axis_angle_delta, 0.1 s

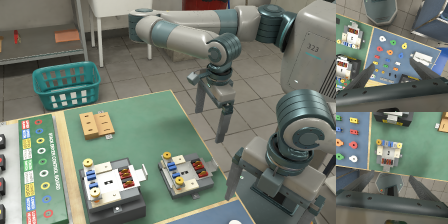R 447 -189 197, 0 0 -100, -45 -89 0, 128. L 682 93 294, 0 0 -100, 0 100 0, 128. Base. Camera 1069 154 845, -58 -48 -66, -67 74 5

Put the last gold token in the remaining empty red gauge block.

done
